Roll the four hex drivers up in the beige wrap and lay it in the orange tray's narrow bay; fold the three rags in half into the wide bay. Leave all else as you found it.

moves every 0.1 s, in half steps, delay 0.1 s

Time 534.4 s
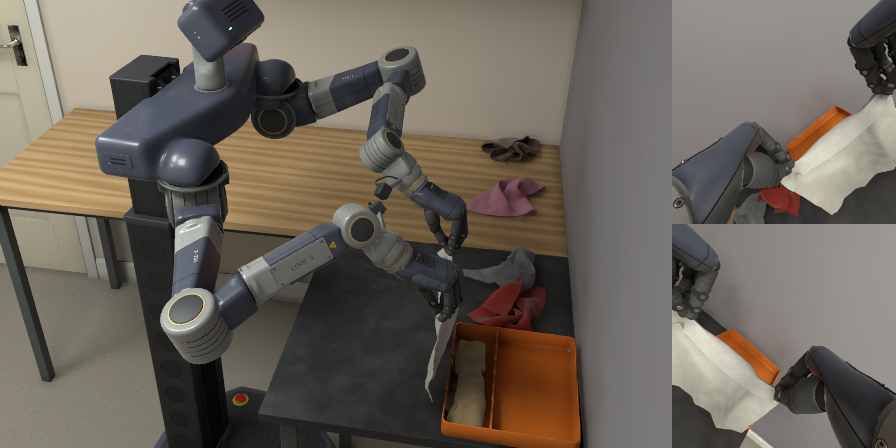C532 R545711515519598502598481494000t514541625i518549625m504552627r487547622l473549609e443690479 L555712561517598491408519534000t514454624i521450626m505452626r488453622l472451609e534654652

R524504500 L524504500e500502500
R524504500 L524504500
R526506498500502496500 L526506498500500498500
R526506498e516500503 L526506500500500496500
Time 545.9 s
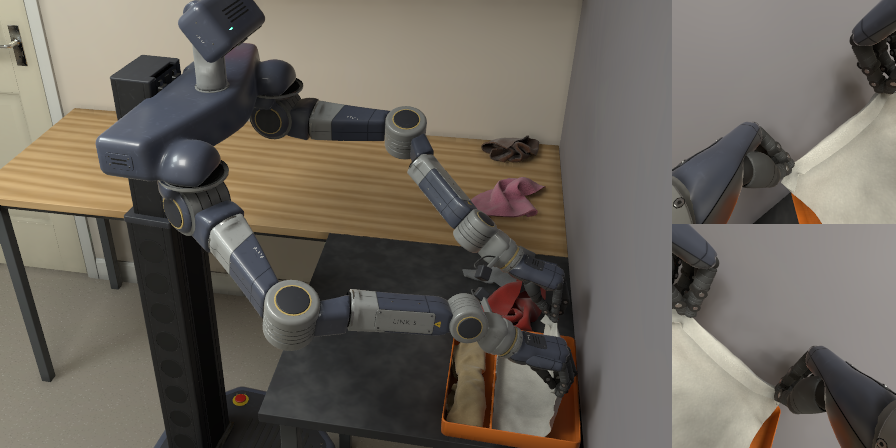C532 R598746504535594498594465495000t514541625i518550625m504552627r487547622l473549609e478699496 L608746551533594488412535533000t514454624i521450626m505452626r488453622l472451609e536683635

R514476503497500488500 L512478501497500488500
R512476503497500488500 L512476501497500488500
R510478501497500488500 L512478501497500490500
R504486502 L506486500498500494500
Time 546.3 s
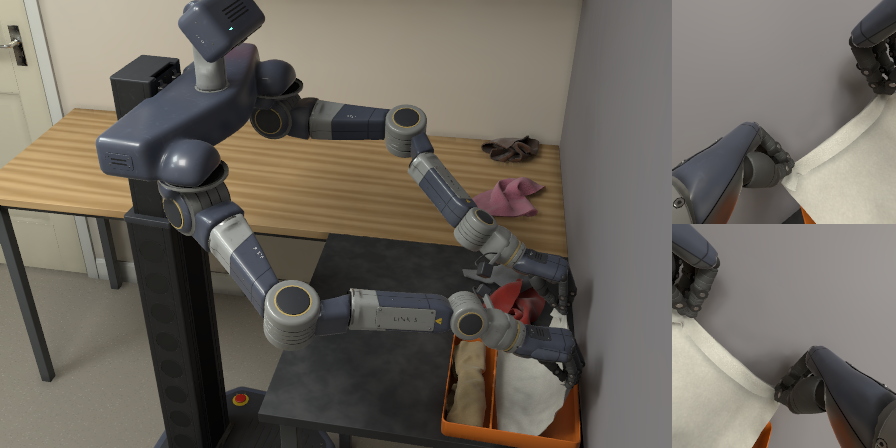C532 R602741504543590496590457495000t514541625i518550625m504552627r487547622l473549609e478700497 L612741551541590486416543532000t514454624i521450626m505452626r488453622l472451609e536682636

R500494502
hold
hold
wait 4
R498508504500500498500 L498508502498500498500
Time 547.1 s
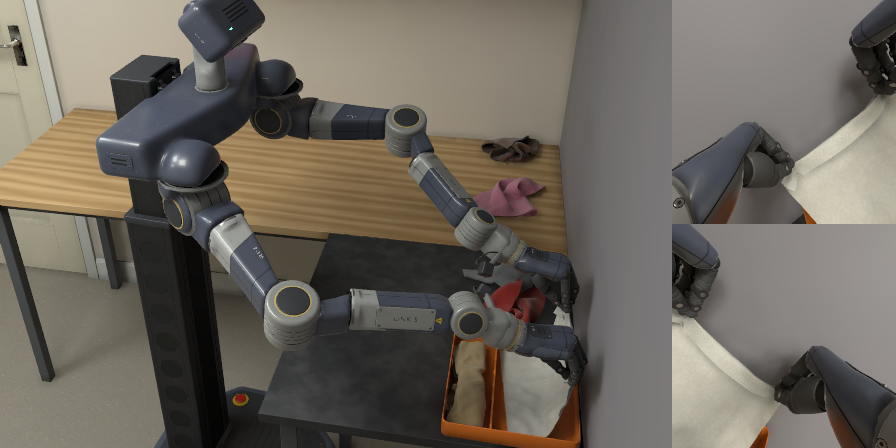C532 R603740504545589496589455496000t514541625i518550625m504552627r487547622l473549609e478700497 L612740551542589485417545532000t514454624i521450626m505452626r488453622l472451609e536682635

R498518502498500496500 L500518502498500496500
R500522502498500496500 L500524502500500496500
R498522502500500496500 L500522502500500496500e495514486
R498520502 L498520502
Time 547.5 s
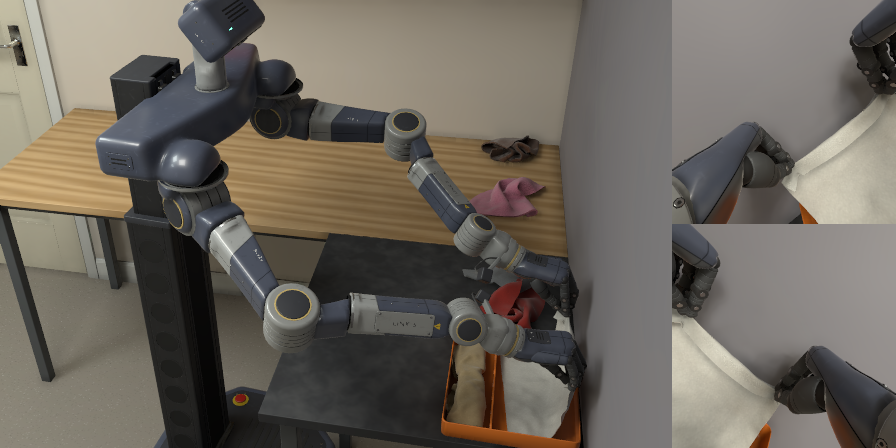C532 R603744504546588496588453496000t514541625i518550625m504552627r487547622l473549609e478702498 L613744551544588485418547532000t514454624i521450626m505452626r488453622l472451609e535685635

R496520502 L496518500498500498500
R498520504 L496520502
R498518504 L498520502
R496516504 L496518502500500502500
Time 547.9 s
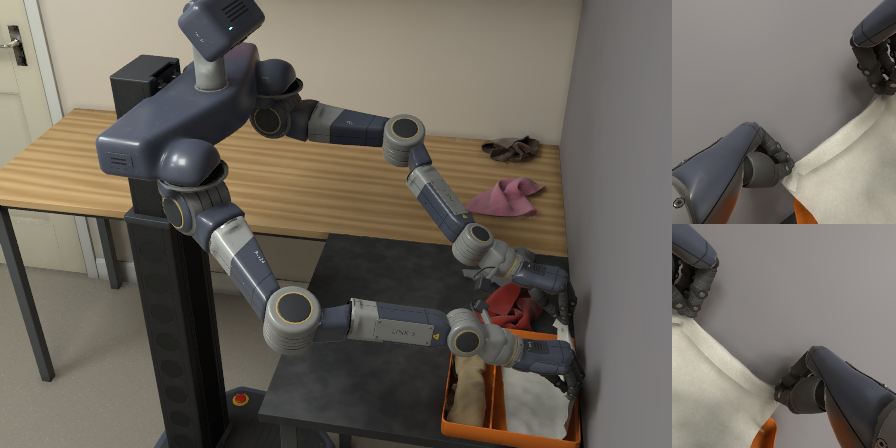C532 R603749503547588496588452496000t514541625i518550625m504552627r487547622l473549609e478705499 L613749550545588484418548532000t514454624i521450626m505452626r488453622l472451609e535688633

R492518501500500502500 L492516503
R490518503500500506500 L488516505502500506500
R490514505501500508500e510488501 L484516505501500508500
R490512505501500510500 L484514505501500508500
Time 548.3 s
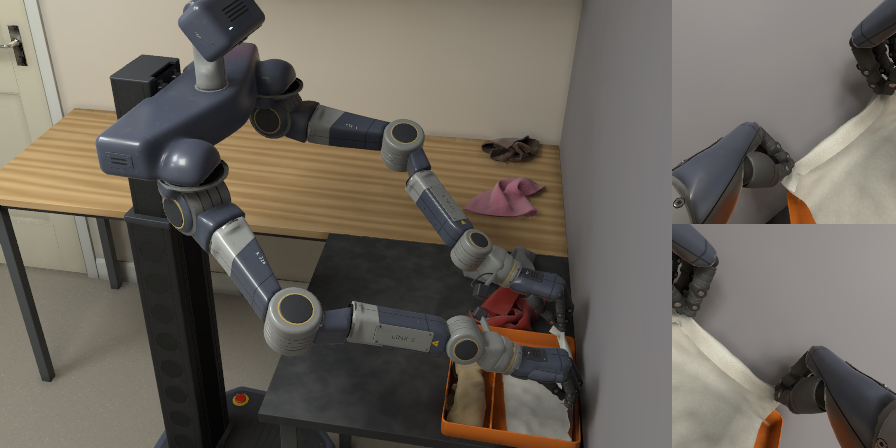C532 R602753503546589496589454496000t514541625i518550625m504552627r487547622l473549609e479706500 L611753551543589485417546532000t514454624i521450626m505452626r488453622l472451609e534690633

R488512503501500510500 L484514505503500510500
R488512505501500510500 L482512505503500510500
R488510503503502510500 L482510505503500510500
R488508505503500510500 L482508505503500512500e500494494
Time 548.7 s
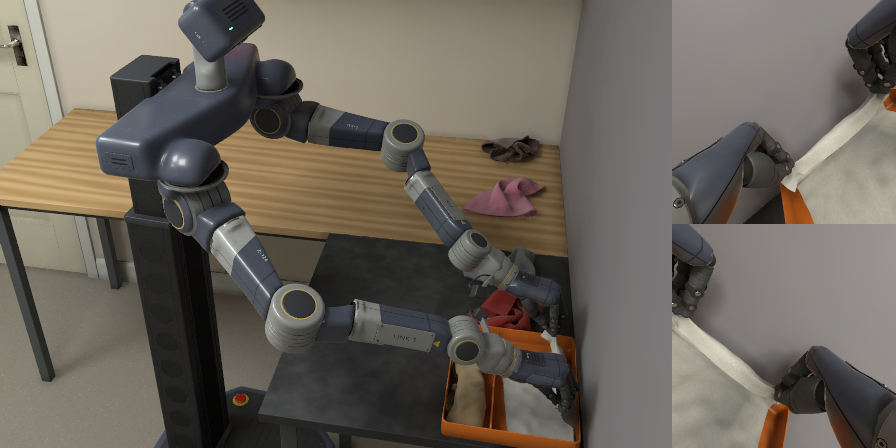C532 R600757504539592497592461495000t514541625i518550625m504552627r487547622l473549609e480704499 L608756551537592486414539533000t514454624i521450626m505452626r488453622l472451609e534690633

R486508505501500512500 L484508505501500512500
R484508505503500514500 L482508505501500512500
R484506505503500514500 L479510506503498514500
R486506505503500512500 L480508504503500514500
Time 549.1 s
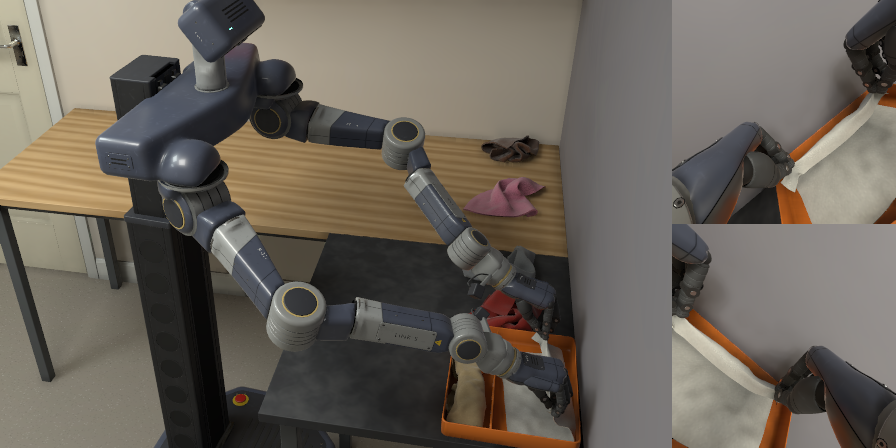C532 R597759504530595499595470494000t514541625i518550625m504552627r487547622l473549609e480702499 L604759552528595488411530533000t514454624i521450626m505452626r488453622l472451609e535689634

R485506507503500512500 L482508503503500512500
R484506505501500512500 L482508505503500510500
R484506503501500510500 L480508504503500512500
R484508503501500510500 L481506507501500512500
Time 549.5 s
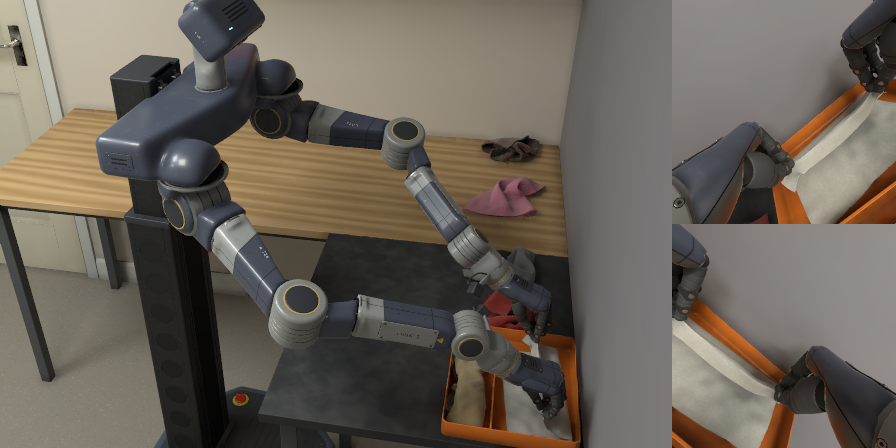C532 R594761505521598501598480494000t514541625i518550625m504552627r487547622l473549609e481702500 L600761552519598490408521534000t514454624i521450626m505452626r488453622l472451609e535689634

R484508505503500510500 L482506505501500510500
R485506507503500510500 L482508505503500510500
R484506505501500510500 L482508505503500510500
R486508503501500510500 L484508505501500508500
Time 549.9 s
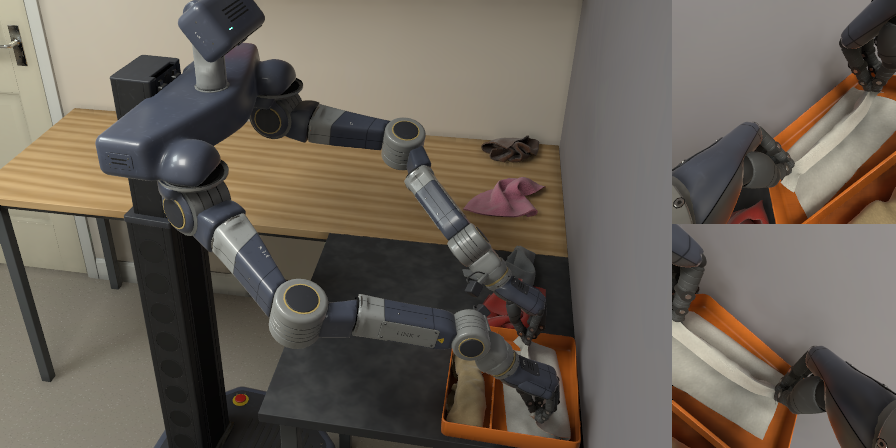C532 R591764505513599503599487493000t514541625i518550625m504552627r487547622l473549609e481701500 L596763553510599492407512534000t514454624i521450626m505452626r488453622l472451609e535690635

R486510503501500508500 L486510505501500508500
R486512505501500508500 L488512505501500508500
R488514505502500506500 L488514505502500506500e496504496
R490516505502500506500 L488516505502500506500e496504494
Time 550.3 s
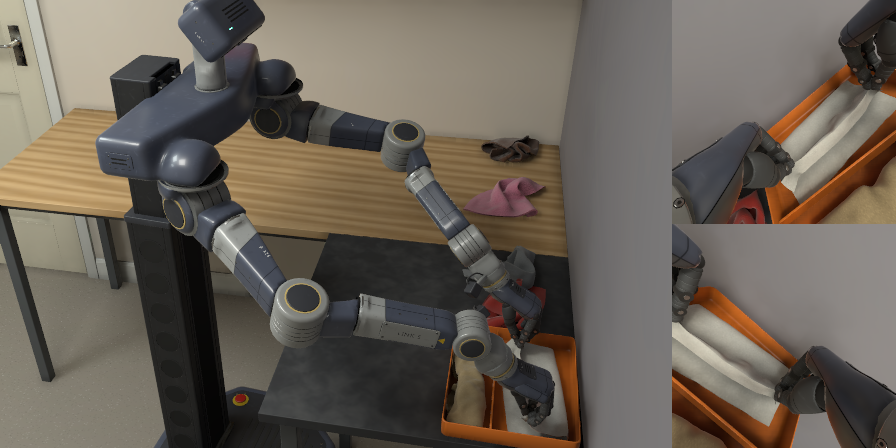C532 R588766505506600504600494493000t514541625i518549625m504552627r487547622l473549609e482701500 L593766554504600494406506534000t514454624i521450626m505452626r488453622l472451609e534691635

R490514503 L490514503
R494508504500500502500 L494508504500500502500
L496502504
hold
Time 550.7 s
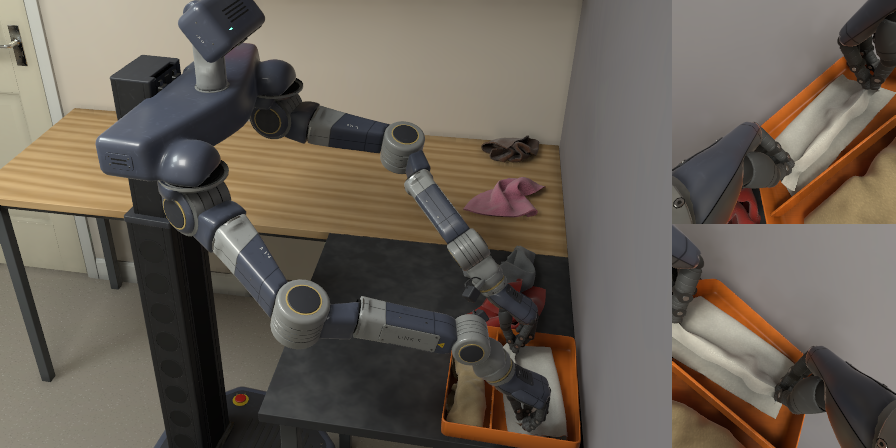C532 R586770506503600505600497493000t514541625i518549625m504552627r487547622l473549609e482703501 L591769554501600494406503534000t514454624i521450626m505452626r488453622l472451609e534692634

hold
Rt503522491m500492496
Rt502514494i502494497m500498497r500505500l498505501 Lt503491496i499505498m500500498r499495500l499495501
Rt501497498i502507500m500509499r500511500l498514501 Lt502508500i500493500m499492499r499489500l499487501
Rt501485500i502516501m500515500r499519500l500520500 Lt501520501i500487500m499482500r500481500l500481501
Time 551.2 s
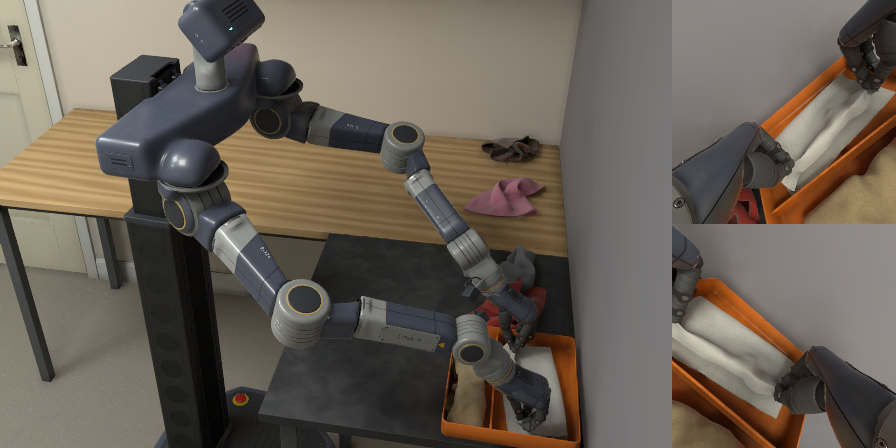C532 R586770506503600505600498493000t514541625i519550625m504552626r487548622l472550609e482703501 L591769554501600494406502534000t514454624i521449626m504451626r488452622l472450609e534692634

Rt501482500i500516500m500514499r500514500l501515500 Lt501521501i500485500m500485500r500484500l501487500
Rt500487501i500512500m500509500r500510500 Li500488500m500488500l501493499
Rl501503500 Lr500496500l501496499
Rt500499500
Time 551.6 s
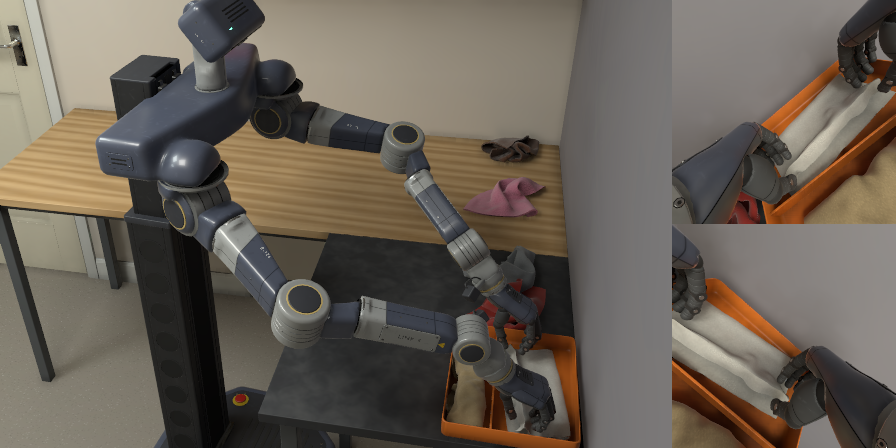C532 R586770506503600505600498493026t515526624i521566625m504567625r487566622l472569610e482703501 L591769554501600494406502534024t515473624i521434626m504434625r487433622l472432610e534692634

hold
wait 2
R496498502
hold
L496500502
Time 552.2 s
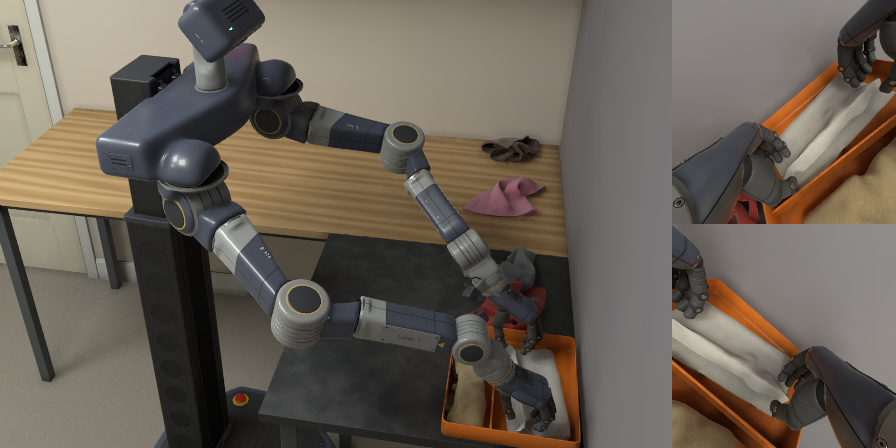C532 R586770506503600505600498493028t515525624i521568625m504568625r487568622l473571609e482703501 L591769554501600494406502534028t515475624i521432626m504432625r487432622l473429609e534692634

R496498504
R496500504
Re506494502
L498498504
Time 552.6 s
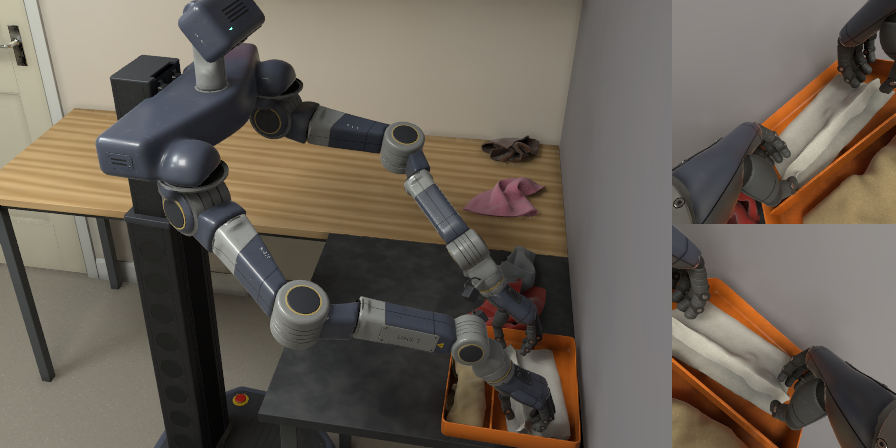C532 R586770506503600505600498493028t515525624i521568625m504568625r487568622l473571609e481703501 L591770554501600494406503534028t515475624i521432626m504432625r487432622l473429609e534692634

hold
L498498504
hold
hold
R496490502 L496490502
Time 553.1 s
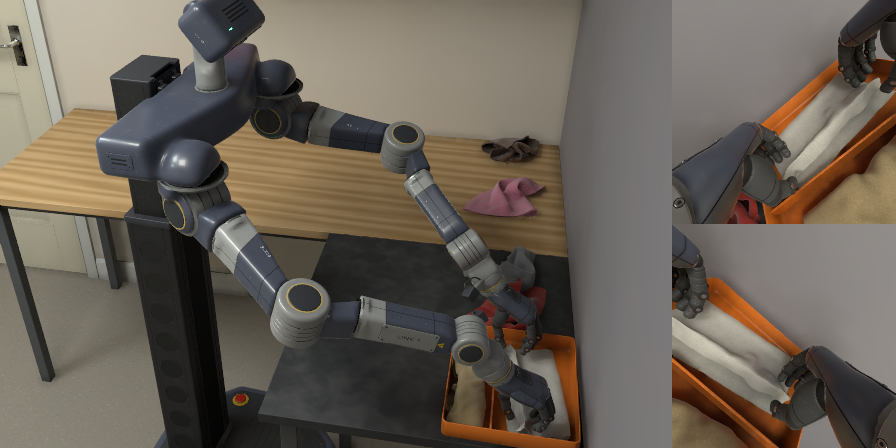C532 R586770506503600505600498493028t515525624i521568625m504568625r487568622l473571609e482702500 L591770554501600494406503534028t515475624i521432626m504432625r487432622l473429609e534692635

R496480502 L496482502
R496476502 L498478504
R494478502 L498478504
R494480502 L498478504
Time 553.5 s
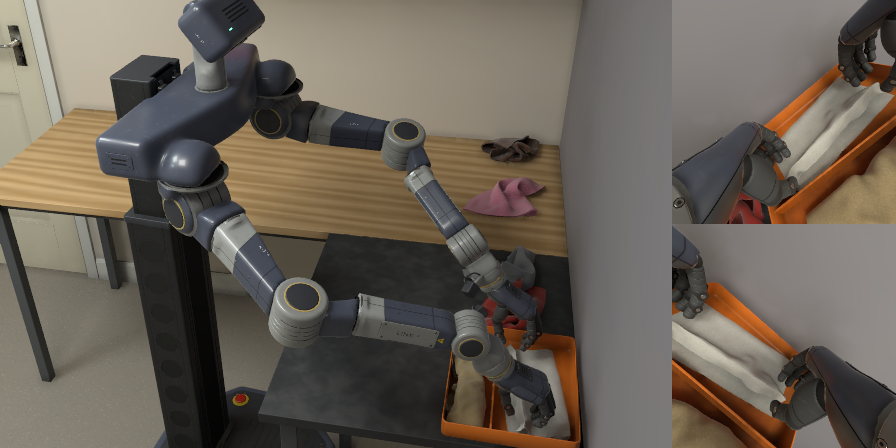C532 R585766506503600505600497493028t515525624i521568625m504568625r487568622l473571609e481700499 L591766554501600494406503534028t515475624i521432626m504432625r487432622l473429609e535691636

R494478502 L496480506
R492478501 L496480506
R490478501 L494478504
R488480503 L494478506
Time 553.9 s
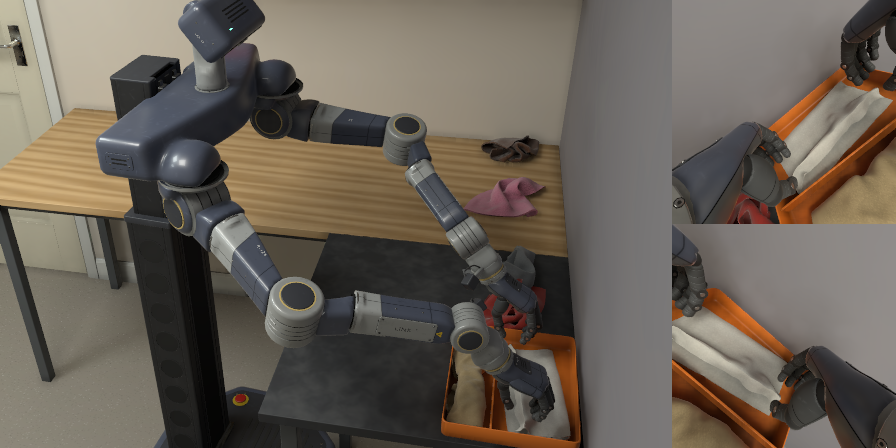C532 R584762506503600505600497493028t515525624i521568625m504568625r487568622l473571609e480698497 L590762555501600494406503534028t515475624i521432626m504432625r487432622l473429609e536688637

R488482503 L493482508
R492488501 L496488506e502492498
R496494502 Le501494492
hold
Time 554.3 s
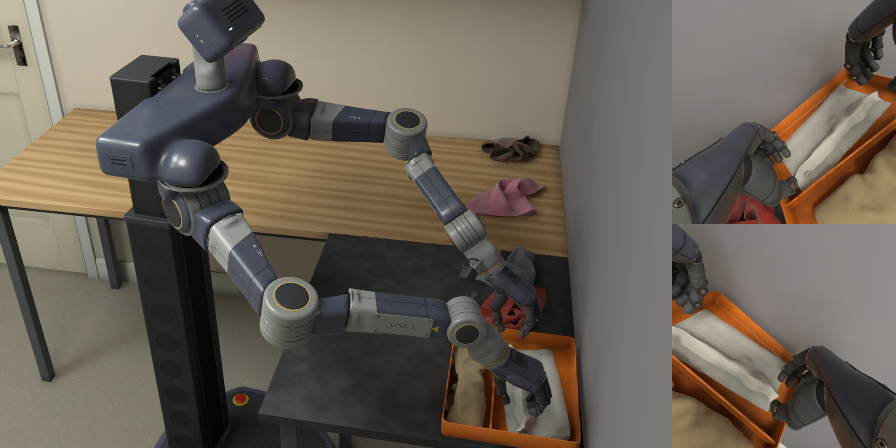C532 R583759506503600505600497493028t515525624i521568625m504568625r487568622l473571609e478697495 L589759556501600494406503534028t515475624i521432626m504432625r487432622l473429609e536686639

L498500502
hold
hold
R496498506500500504500t500491500i500508500m500508500r500509500l500509500 L494500502500500504500t500508500i500492499m500491500r500491500l500491500
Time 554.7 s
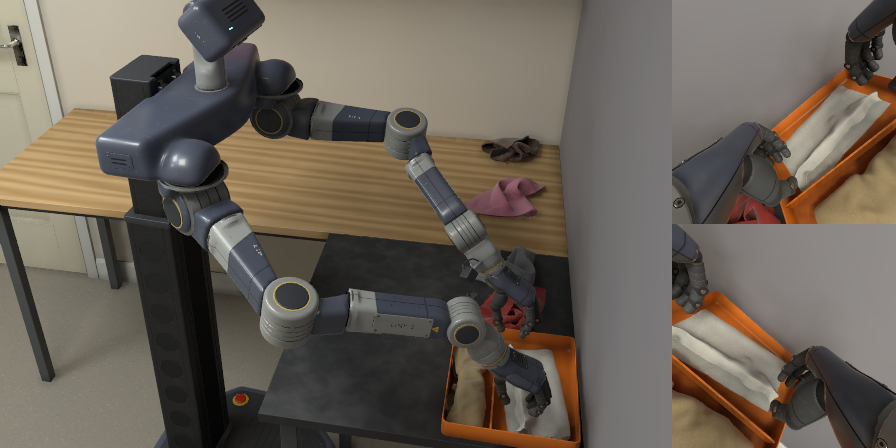C532 R582759506503600505600498493028t515525624i521568625m504568625r487568622l473571609e478697495 L589759555501600494406502534028t515475624i521432626m504432625r487432622l473429609e536685639

R495500508501500508500t500483500i500517500m500517500r501513500l500517500 L492500501501500508500t500517500i500483499m500483500r501487500l500483500
R495500508503500508500t500477500i500523500m500519500r501520500l500522497 L490502499501500510500t500524500i500477500m500481501r500480500l500478498
R493500508503500508500t500482500i500518500m500518500r500517500l500515497 L490502499499500510500i500482500m500483500r500483500l500484497
R492502505503500508500r500513499 L492502501499500508500r500487500
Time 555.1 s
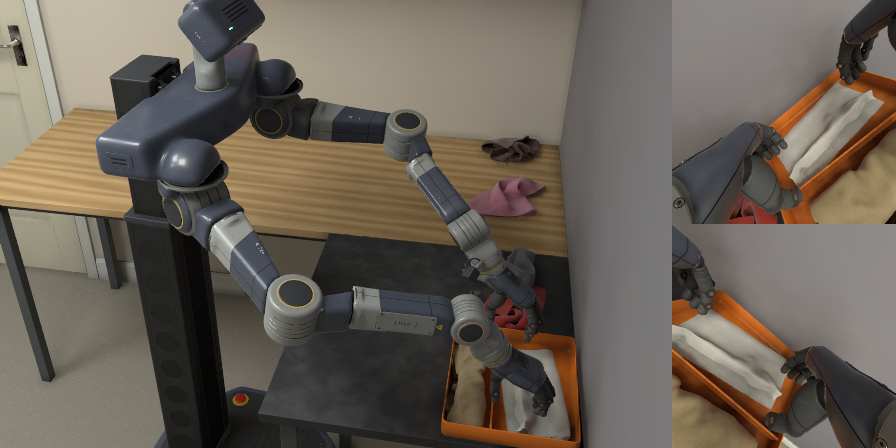C532 R582760507497600507600503493067t515506625i521589626m504587626r488586622l472591608e479696496 L588760555494600495406497534068t515495624i521411626m504413626r488414622l472408608e536686638

R493502508503500508500 L492500501501500508500
R493502510503500510500r500502500 L490500501501500510500
R493500508503500510500 L490502501501500510500
R494500506503502508500 L490502501499500510500
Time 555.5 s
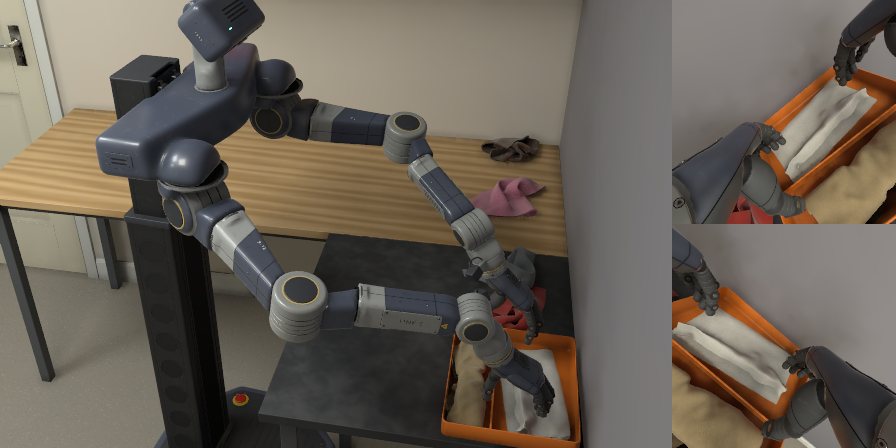C532 R580761508490599510599510493080t515499624i521594626m504595626r488595622l472595607e481696498 L586760555487599495406490534080t515501624i521405625m504406625r488405622l473405607e536687637

R491502507503502508500 L490502501499500510500
R491502507503500508500 L492502501501500508500
R494500506503500508500 L490502499501500508500
R493500508501500508500 L490502501501500510500
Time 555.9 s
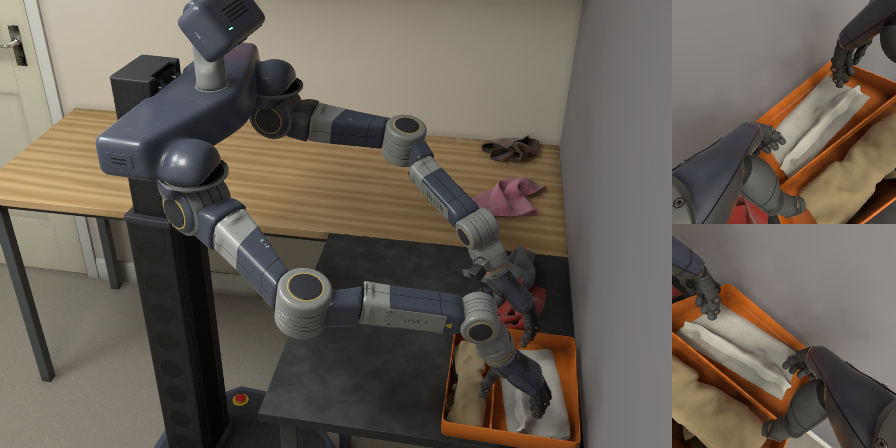C532 R579761509484598513598517493080t515499624i521594626m504595626r488595622l472595607e483696500 L584761555480598496407483534080t515501624i521405625m504406625r488405622l473405607e535688636

R493500508501500508500 L492502501499500510500
R493502508503500510500 L492500501499498508500
R493502508503500510500 L490500501501498508500
R491500507503500508500 L490502499501500510500
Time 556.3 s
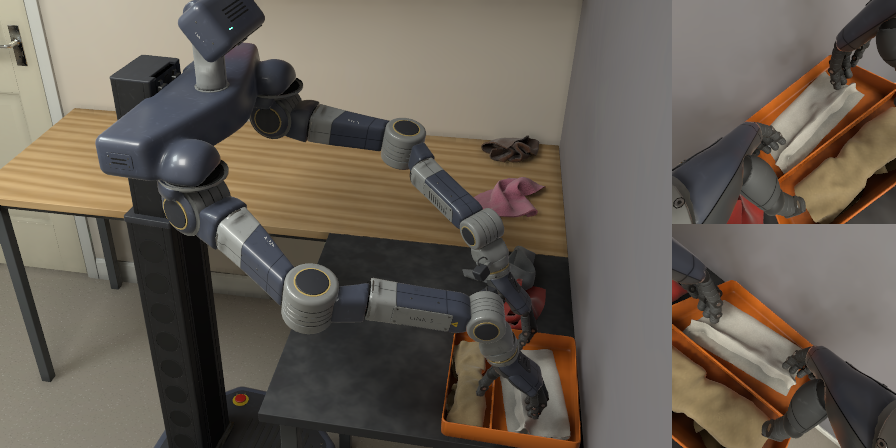C532 R578762510477596515597524494080t515499624i521594626m504595626r488595622l472595607e486695502 L582762554473596496409476533080t515501624i521405625m504406625r488405622l473405607e535690635

R492500505503500508500 L490502499499500510500
R494502506503500508500 L490502501501500510500
R493502508501500508500 L492502501501500508500
L492500501
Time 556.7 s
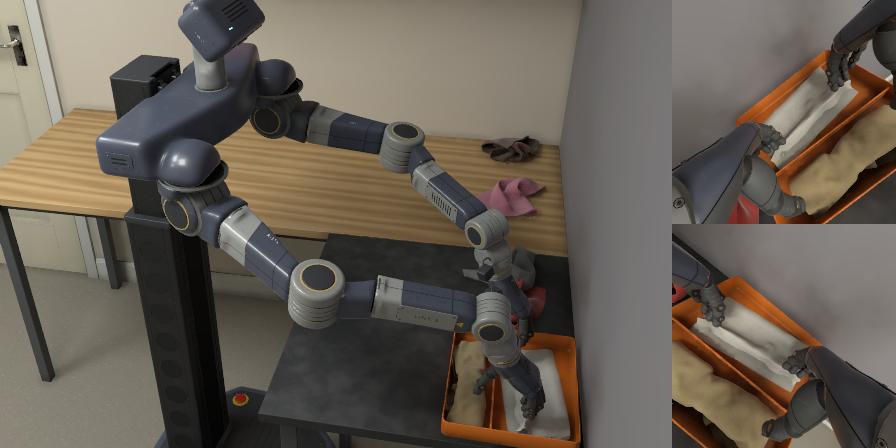C532 R576763511471594517595531494080t515499624i521594626m504595626r488595622l472595607e489695505 L580762554466594497411469533080t515501624i521405625m504406625r488405622l473405607e534691632

R496498502500500502500 L496498504
L498498504500500500500
hold
L498498502
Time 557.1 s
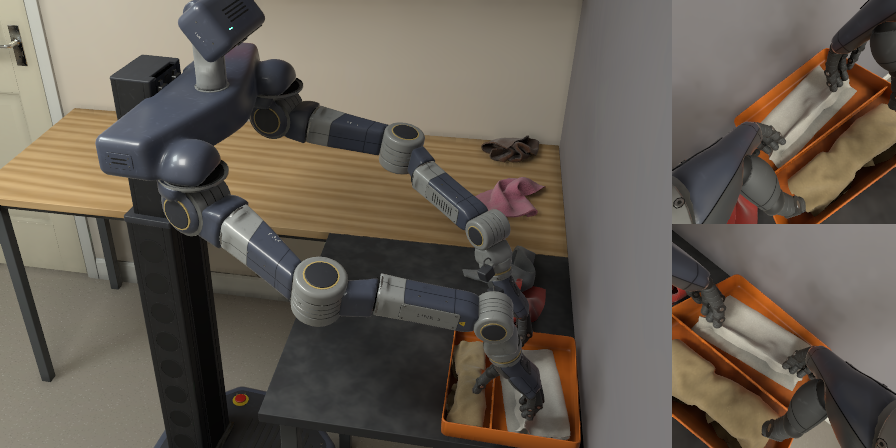C532 R576763512469593517594532494080t515499624i521594626m504595626r488595622l472595607e490695506 L580763554465594497411468533080t515501624i521405625m504406625r488405622l473405607e534691632

hold
R498504502 L498504502
R498512502 L500512502
R498514502 L500514502
R498512502 L500512502
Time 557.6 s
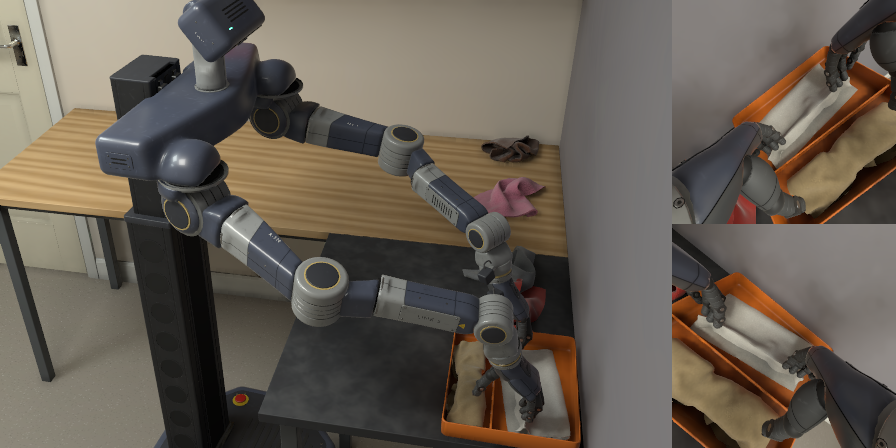C532 R576765511469593517594532495080t515499624i521594626m504595626r488595622l472595607e490695507 L580764554465594497411468533080t515501624i521405625m504406625r488405622l473405607e533692631

R498512502 L498512502
R498512502 L498512502
R500510502 L500510502
R500508502 L502508502
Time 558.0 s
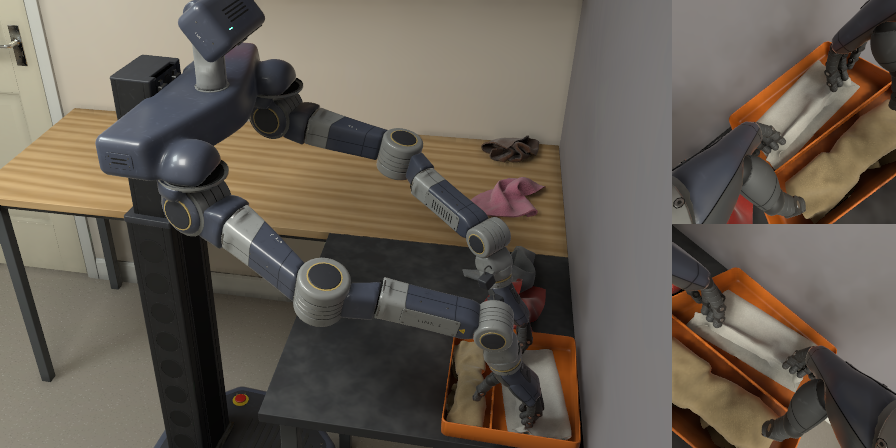C532 R577768511469593517594532495080t515499624i521594626m504595626r488595622l472595607e491697509 L580767554465594497411468533080t515501624i521405625m504406625r488405622l473405607e532694630

R500506502 L502508502
R502506502 L502508502
R504506502 L502506500
R502506502 L504506502
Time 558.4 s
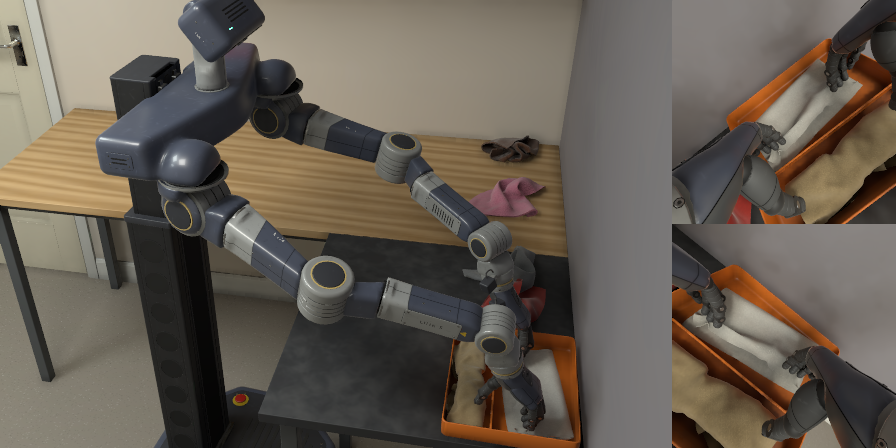C532 R578770511469593517594532494080t515499624i521594626m504595626r488595622l472595607e492698511 L581770554465594497411468533080t515501624i521405625m504406625r488405622l473405607e532695628

hold
hold
R496498502 L496498502
Rr500501500
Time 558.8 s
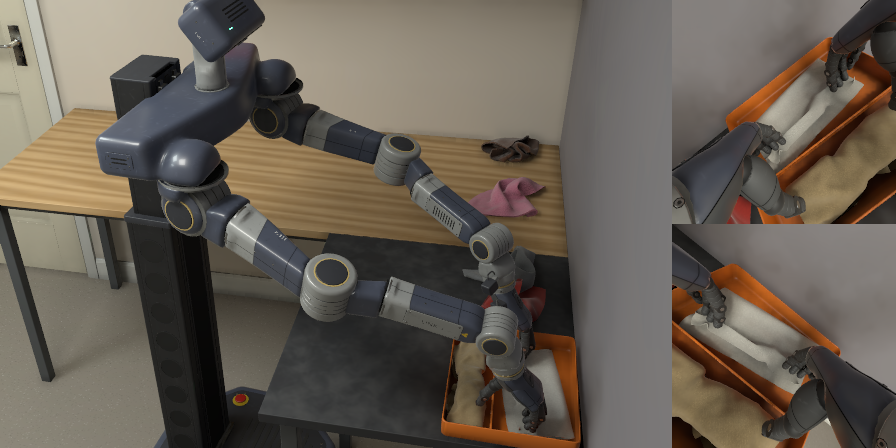C532 R578771511469594517594532494080t515499624i521594626m504594626r488594622l472595607e494698513 L582770554465594497411468533080t515501624i521405625m504406625r488405622l473405607e531695627

hold
hold
R494500502 L496500504
R492502503m500500499 L494500504
R490502503r500501499 L492500503
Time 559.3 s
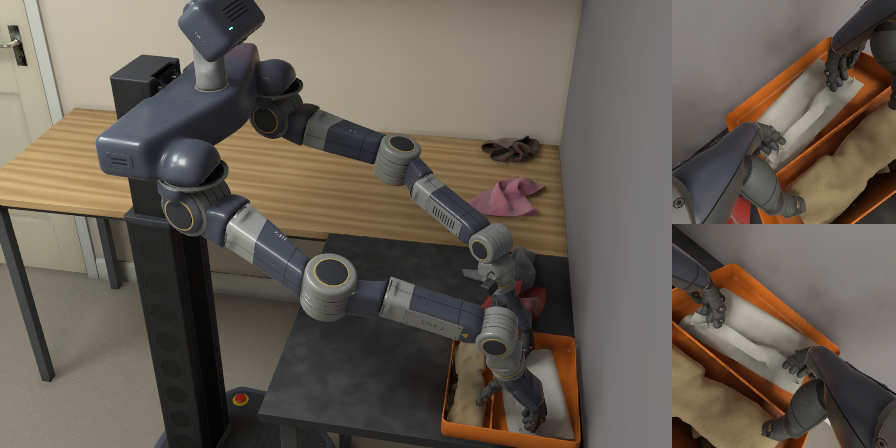C532 R578771511469594517595532494080t515499624i521594626m504594625r488594622l472595607e494698513 L582771554465594497411468533080t515501624i521405625m504406625r488405622l473405607e531696627

R488500503 L492500503
R488500505 L492500503
R488500505m500500501 L490500505e504494500
R488500505 L488498505
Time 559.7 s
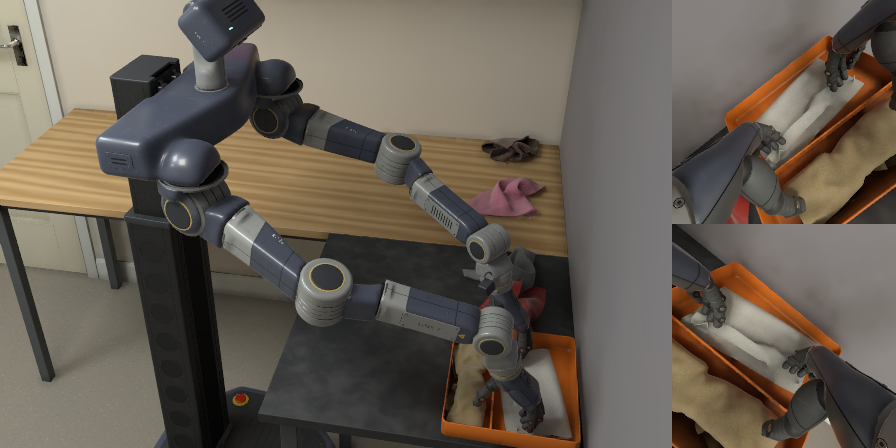C532 R577771511469594517595532494080t515499624i521594626m504594625r488595621l472595607e492699511 L581771554465594497411468533080t515501624i521405625m504406625r488405622l473405607e531696628

R488500505r499500501e496496494 L488498505
R486500505 L490500505
R486500505 L488500503
R486502503 L486498503
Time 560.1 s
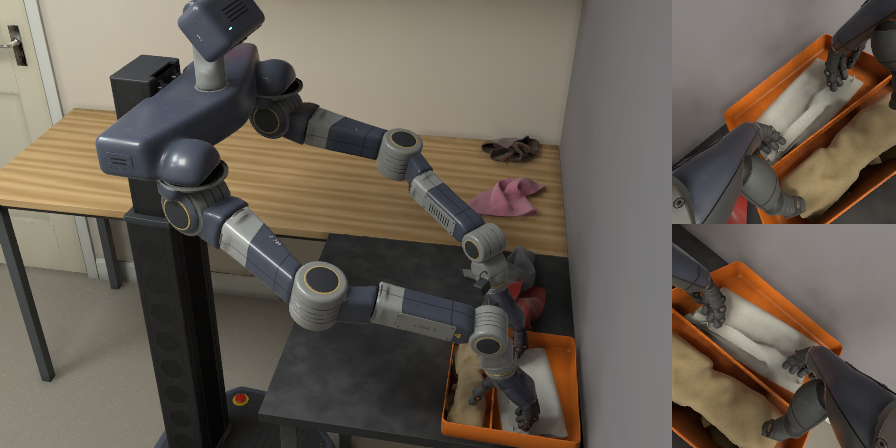C532 R575771512470594517595532494080t515499624i521594626m504595625r487596622l472595607e489698507 L579771554465594497411468533080t515501624i521405625m504406625r488405622l473405607e533694631

R486502503 L486498505m501499500
R488502503r500499500
hold
hold
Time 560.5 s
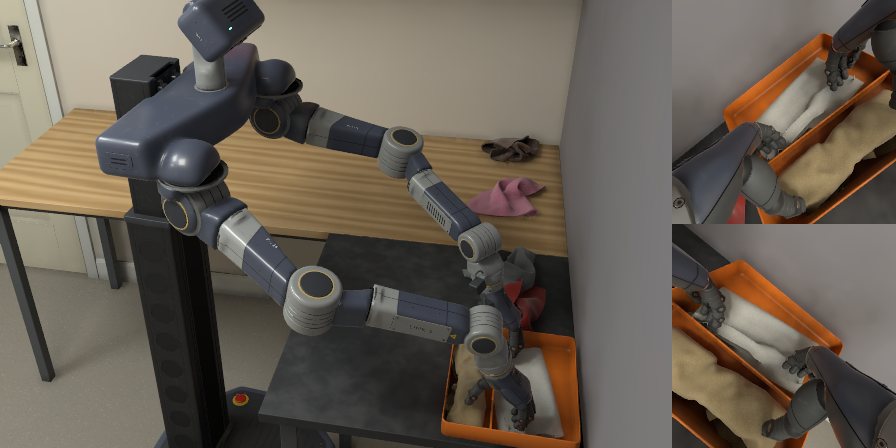C532 R573771512470594517595532494080t515499624i521594626m504595625r487595622l472595607e487698505 L577771555465594497411468533080t515501624i521405625m505405625r488405622l473405607e533694633

hold
Lm499500500
hold
L496500500
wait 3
R496494502 L498492502m500500501r500501499
